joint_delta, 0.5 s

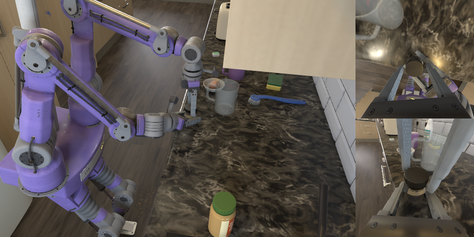R joints -20 12 140 59 44 106, 405 140 25, 42 80 -43, 88 -47 0, 52. L joints -6 2 99 -1 82 -156, 403 133 76, 0 1 -100, 31 -95 -1, 62. Torso joints 274. Camera 516 -715 724, -15 76 -64, 98 19 0

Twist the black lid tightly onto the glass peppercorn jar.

R500500501500498500490 L504488476504493488500
